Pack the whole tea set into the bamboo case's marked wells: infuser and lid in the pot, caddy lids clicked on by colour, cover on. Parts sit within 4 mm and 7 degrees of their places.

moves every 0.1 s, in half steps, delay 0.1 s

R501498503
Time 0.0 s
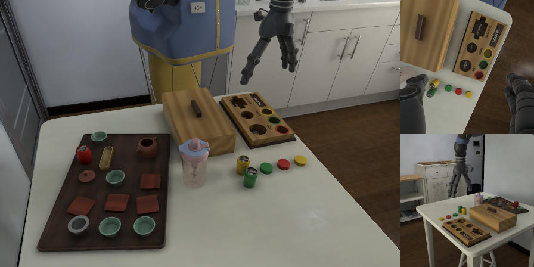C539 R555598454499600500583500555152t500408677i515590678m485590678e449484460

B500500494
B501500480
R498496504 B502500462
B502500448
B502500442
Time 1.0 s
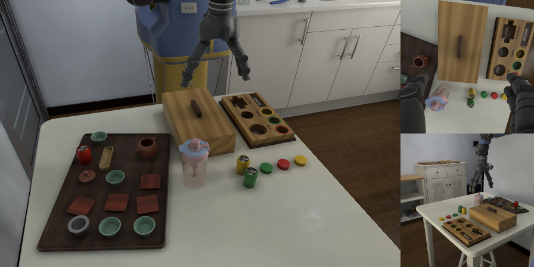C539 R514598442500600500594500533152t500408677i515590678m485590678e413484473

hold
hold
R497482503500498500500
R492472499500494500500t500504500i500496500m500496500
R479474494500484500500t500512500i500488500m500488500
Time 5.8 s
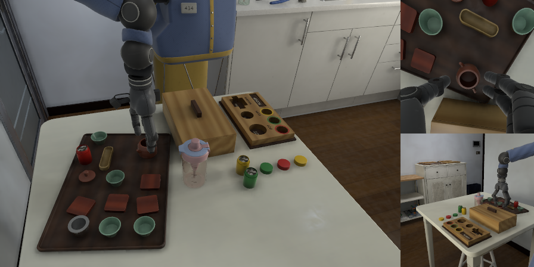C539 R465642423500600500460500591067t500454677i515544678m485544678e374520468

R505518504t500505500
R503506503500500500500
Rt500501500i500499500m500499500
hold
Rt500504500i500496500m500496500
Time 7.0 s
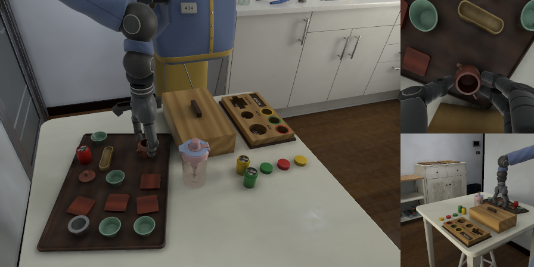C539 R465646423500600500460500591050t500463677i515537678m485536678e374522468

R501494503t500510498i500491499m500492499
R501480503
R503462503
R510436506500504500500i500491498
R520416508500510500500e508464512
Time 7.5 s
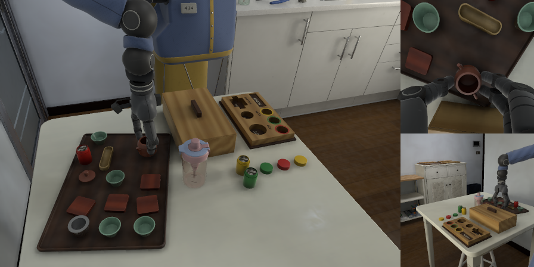C539 R466641423500600500460500592049t500464676i515536678m485535678e374519469

R538410513500520500500e521458506
R553420517500528500500e533462498
R559440520502534501500e538472492
R559460520502536501500e540484486
R557476519500536500500e541490484
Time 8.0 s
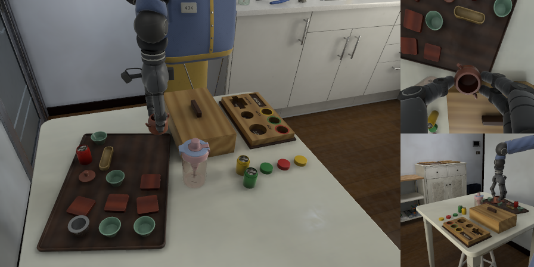C539 R479621427500600500486500599049t500463676i515536678m485535678e382509469

R554482520500536500500
R554486520501536498500
R553490519501538498500
R551492518500538500500
R549494518500538500500e540494486
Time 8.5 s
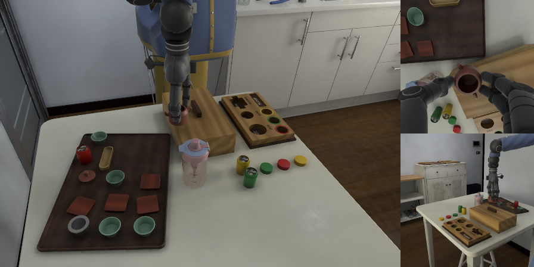C539 R493619431500600500521500598049t500463676i515536678m485535678e393508465

R552494517500536500500e545474495
R550494516501536498500e546470499
R549494518501538498500
R547496517501538498500
R547496517500536500500
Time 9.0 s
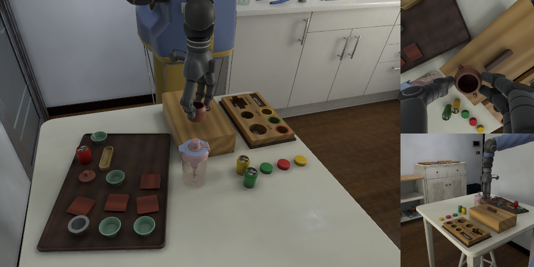C539 R505618435500600500550500587049t500463676i515536678m485535678e404503463

R547498517500536500500
R549498518500538500500e538504487
R547498517501538498500e537504489
R549498518501536498500
R547500517500536500500
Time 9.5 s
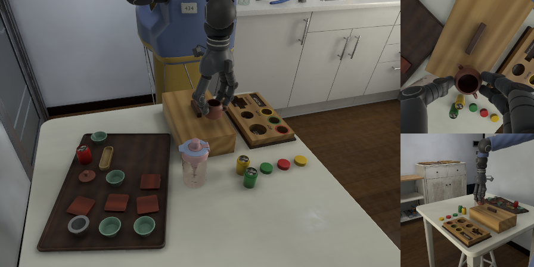C539 R517618439500600500577500564049t500463676i515536678m485535678e415503460

R549502518500538500500
R552500517501538498500
R551500518501536498500e546500493
R551502518500536500500e552478504
R553502519500536500500e555482503
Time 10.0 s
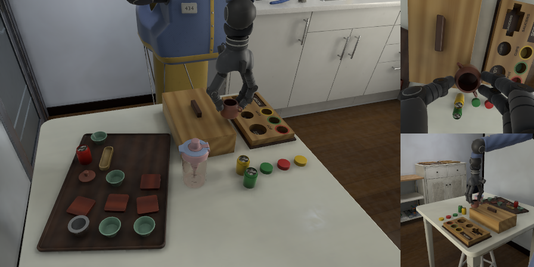C539 R530620443500600500594500534049t500463676i515536678m485534678e428502458

R553506519500538500500e550504494
R555510518501538498500e548518487
R557514519501536498500
R559524520500536500500
R560536522500536500500
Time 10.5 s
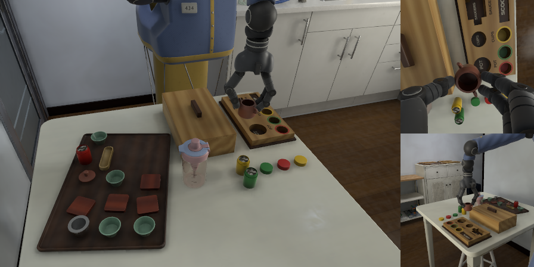C539 R545623447500600500600500500049t500463676i515536678m485534678e443505456

R551548518498528499500
R533554514498516499500e536538485
R516546509501508498500e520530489
R505530504e506524490
R501512503
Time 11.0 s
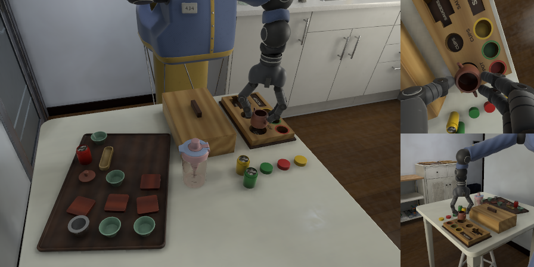C539 R554636450500600500598500481049t500464676i515536678m485534678e452514452

hold
hold
hold
R505504498501502513500
R510510497505502526500e598482520
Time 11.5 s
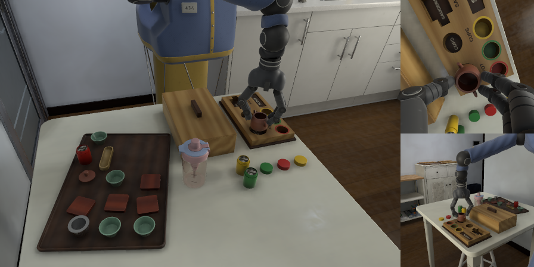C539 R555638450495600501598506481049t500464676i515536678m485534678e455514452

R513510501504502523500e587484520
R508506501e544498509
R502506501
R504506500
R504504502498500495500
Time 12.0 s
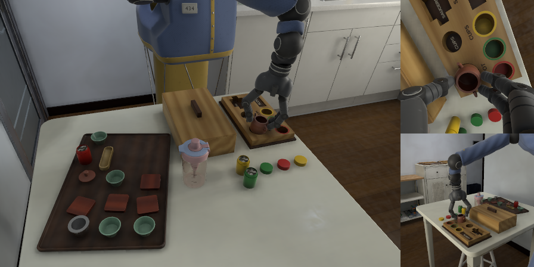C539 R556640449487599503597513480049t500464676i515536678m485534678e466512455

R498504504497500490500
R492506503497500486500
R490508504498500484500
R492510503497500486500
R497510503497500490500
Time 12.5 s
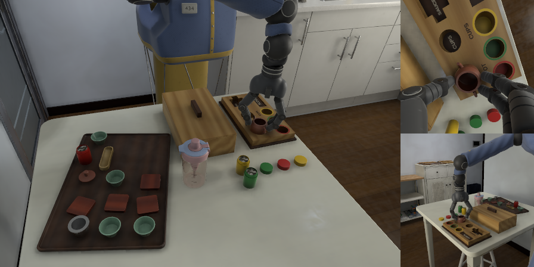C539 R555643450500600500598500480049t500463677i515536678m485533678e455515452

R500506504
hold
hold
hold
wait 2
R499498502
